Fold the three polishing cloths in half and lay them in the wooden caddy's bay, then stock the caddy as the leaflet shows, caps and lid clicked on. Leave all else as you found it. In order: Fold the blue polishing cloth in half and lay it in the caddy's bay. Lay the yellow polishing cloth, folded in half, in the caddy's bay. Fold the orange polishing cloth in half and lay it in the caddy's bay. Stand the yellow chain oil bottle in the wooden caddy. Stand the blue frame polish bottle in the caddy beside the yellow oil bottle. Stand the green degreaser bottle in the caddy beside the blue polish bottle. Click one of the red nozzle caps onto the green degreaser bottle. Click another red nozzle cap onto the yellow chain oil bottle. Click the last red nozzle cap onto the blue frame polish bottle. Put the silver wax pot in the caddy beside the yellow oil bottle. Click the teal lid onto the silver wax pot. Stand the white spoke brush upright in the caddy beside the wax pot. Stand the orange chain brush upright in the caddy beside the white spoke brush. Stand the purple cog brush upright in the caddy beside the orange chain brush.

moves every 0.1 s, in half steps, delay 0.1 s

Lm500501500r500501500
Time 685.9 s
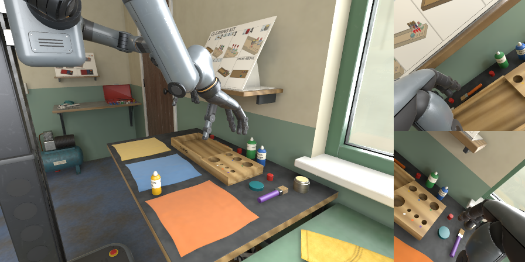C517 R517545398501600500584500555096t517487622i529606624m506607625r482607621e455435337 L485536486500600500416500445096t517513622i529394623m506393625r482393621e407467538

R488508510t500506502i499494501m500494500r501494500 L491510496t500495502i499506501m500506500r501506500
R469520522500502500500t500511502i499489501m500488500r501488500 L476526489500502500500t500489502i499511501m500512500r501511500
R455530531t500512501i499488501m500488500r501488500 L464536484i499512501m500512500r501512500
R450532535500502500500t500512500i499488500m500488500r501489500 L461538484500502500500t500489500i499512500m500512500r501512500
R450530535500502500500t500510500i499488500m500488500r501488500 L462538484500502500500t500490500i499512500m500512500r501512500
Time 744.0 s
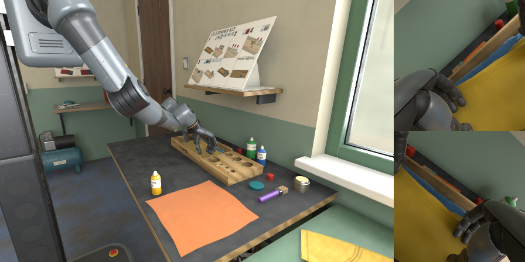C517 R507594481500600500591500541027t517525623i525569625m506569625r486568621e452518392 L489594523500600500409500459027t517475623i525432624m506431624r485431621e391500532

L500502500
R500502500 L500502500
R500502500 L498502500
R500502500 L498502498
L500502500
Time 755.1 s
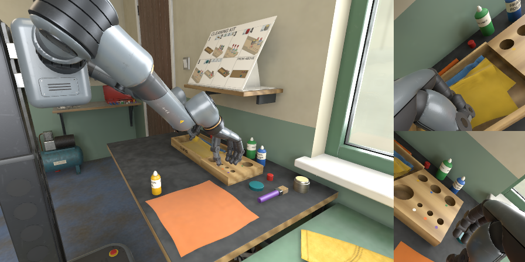C517 R521573410500600499584500555028t517525623i526569625m506569625r486568621e455481333 L493582488486599491417483447000t535452586i522468616m506456575r487460567e403519530

L524512464496502509500t494506495
L521512466494502509500
L519512469494502507500t495506496i501487506
L516514473497502505500t495507496i501482508
L510518482t495507495
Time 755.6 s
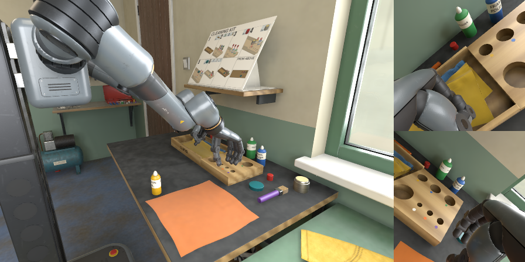C517 R521574410500600499584500555028t517525623i526569625m506569625r486568621e455481333 L499586478477596487418474450000t535454586i522469615m506456575r487460567e411519519

L502522490i502480510
L499522496t495506496
L498522498t498501498
L498524498t498500498
L497524495
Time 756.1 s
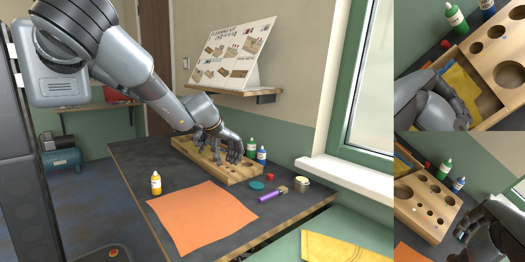C517 R521574410500600500584500555028t517525623i526569625m506569625r486568621e455481333 L500591475476596486418472450000t530459581i524450624m506456575r487460567e412521514

Lt498499499i500501500
L500504500
Lt498498499i500502499
Lt498498499
Lt497498499
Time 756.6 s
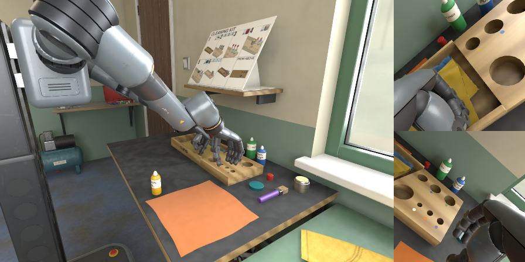C517 R521574410500600500584500555028t517525623i526569625m506569625r486568621e455481333 L500595475476596486418472450000t527458581i524451624m506456575r487460567e412522513

L500502500
L500504500
L498506500t499499500i500501500
hold
L500504500
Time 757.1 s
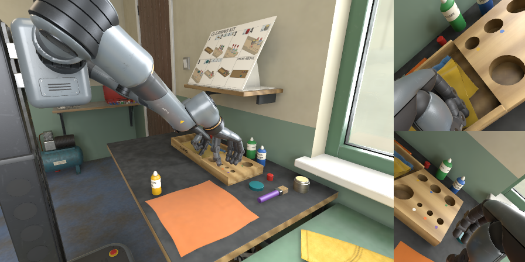C517 R521574410500600500584500555028t517525623i526569625m506569625r486568621e455481333 L499595475476596486418473450000t524456581i524452624m506456575r487460567e412523513

L500506500
L500506500
L500506500
L500506500
L500500500
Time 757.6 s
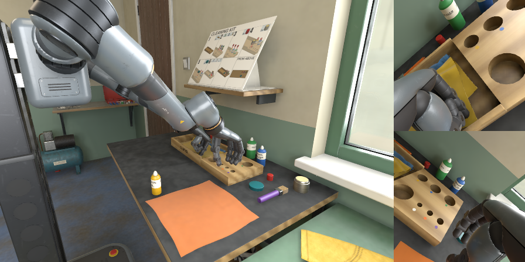C517 R521574410500600500584500555028t517525623i526569625m506569625r486568621e455481333 L500597475476596486418473450000t524456581i523453623m506456575r487460567e412523512

L498498500
hold
hold
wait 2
L496500497
L495500495
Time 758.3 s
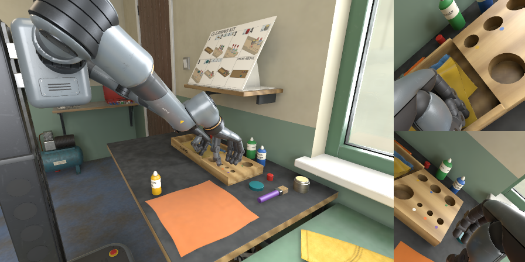C517 R521574410500600500584500555028t517525623i526569625m506569625r485568621e455481333 L499597475476596486418473450000t524456581i523453624m506456575r487460567e412523512

L495502495
L495502495
hold
hold
L500502500
